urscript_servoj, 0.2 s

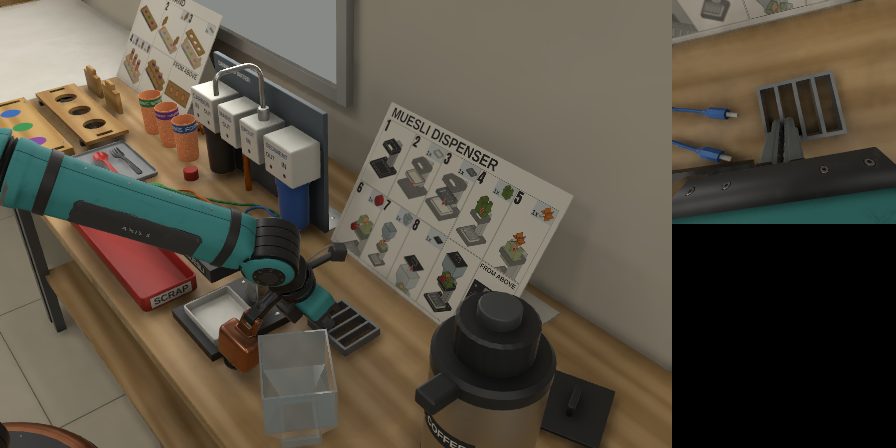R joints 21 0 118 21 41 136, 672 -182 17, 44 8 -89, 17 -99 0, 4. Base. Camera 245 -946 835, 42 71 -57, 86 -51 0
servoj([0.3712, -0.0062, 2.0630, 0.3666, 0.7113, 2.3654])
rq_move(246)
set_base([0.000, 0.000, 0.0000])

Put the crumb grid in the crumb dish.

servoj([0.3719, -0.0196, 2.0445, 0.3545, 0.7406, 2.3809])
rq_move(255)
